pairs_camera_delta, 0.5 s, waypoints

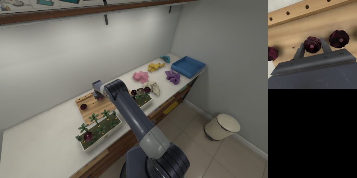R -318 82 938, -19 49 85, 75 -48 45, 54. Base. Camera 774, 0 -69 -72

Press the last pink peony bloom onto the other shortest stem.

position x=+20 y=-14 z=-66 rotation rx=+0.1 ry=+1.3 rz=+1.7 grip=-9 | base forward=+0 left=+0 turn_left=+0.0
